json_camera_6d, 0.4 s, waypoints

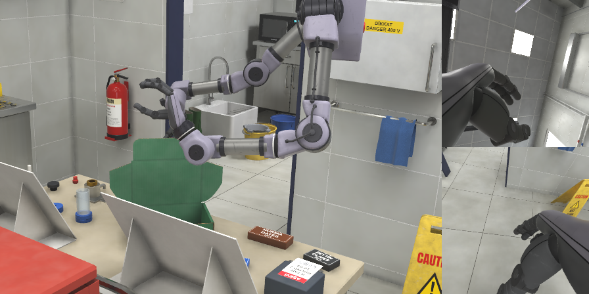R -190 -3 2382, -46 82 33, 72 13 68, 96, tips 15 -12 123, 26 105 124, 5 106 125, -16 106 122, -40 102 103. L -220 -142 1678, -96 -27 -5, -26 96 -9, 43, tips 15 -18 124, 23 -75 125, 5 -76 125, -13 -76 122, -34 -77 109. Base. Camera 857, 4 -95 -30
{"right": {"position": [-0.190, -0.003, 2.382], "rotation": [-0.513, -0.556, 0.655, 0.722, 0.134, 0.679], "gripper": 0.096, "thumb": [0.015, -0.012, 0.123], "index": [0.026, 0.105, 0.124], "middle": [0.005, 0.106, 0.125], "ring": [-0.016, 0.106, 0.122], "little": [-0.040, 0.102, 0.103]}, "left": {"position": [-0.220, -0.142, 1.678], "rotation": [-0.075, 0.068, 0.995, -0.265, 0.960, -0.086], "gripper": 0.043, "thumb": [0.015, -0.018, 0.124], "index": [0.023, -0.075, 0.125], "middle": [0.005, -0.076, 0.125], "ring": [-0.013, -0.076, 0.122], "little": [-0.034, -0.077, 0.109]}, "base": [0.000, 0.000, 0.000]}

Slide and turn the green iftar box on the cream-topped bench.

{"right": {"position": [-0.190, -0.003, 2.382], "rotation": [-0.512, -0.556, 0.654, 0.722, 0.134, 0.679], "gripper": 0.096, "thumb": [0.015, -0.012, 0.123], "index": [0.026, 0.105, 0.124], "middle": [0.005, 0.106, 0.125], "ring": [-0.016, 0.106, 0.122], "little": [-0.040, 0.102, 0.103]}, "left": {"position": [-0.191, -0.096, 1.711], "rotation": [0.002, 0.494, 0.869, -0.321, 0.824, -0.467], "gripper": 0.042, "thumb": [0.015, -0.018, 0.125], "index": [0.023, -0.075, 0.125], "middle": [0.005, -0.076, 0.125], "ring": [-0.014, -0.076, 0.122], "little": [-0.034, -0.077, 0.109]}, "base": [0.000, 0.000, 0.000]}
